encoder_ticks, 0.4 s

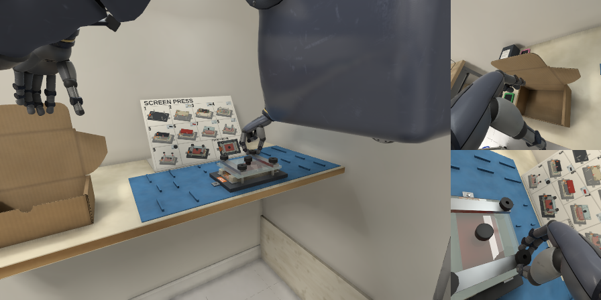R joints 26 31 -27 99 51 -72 -17, 542 -165 70, 0 0 -100, 69 72 0, 20, tips 12 29 124, 24 63 125, 5 63 125, -10 42 56, -22 42 51. L joints 31 60 -14 128 41 -111 65, 463 375 267, 0 0 -100, -81 -58 0, 96, tips 15 12 123, 21 -106 124, 4 -106 125, -13 -107 122, -28 -104 102. Torso joints 758. Camera -114 298 301, 85 -45 -27, -48 -88 -3
2346,2399,1742,3176,2624,1225,1856,20,12,29,124,24,63,125,5,63,125,-10,42,56,-22,42,51,2406,2728,1894,3505,2516,784,2785,96,15,12,123,21,-106,124,4,-106,125,-13,-107,122,-28,-104,102,758

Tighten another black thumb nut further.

2289,2338,1766,3255,2353,1175,2173,4,20,59,112,22,50,120,5,49,118,-11,43,56,-22,42,51,2405,2728,1893,3505,2515,786,2785,96,15,12,123,21,-106,124,4,-106,125,-13,-107,122,-28,-104,102,759
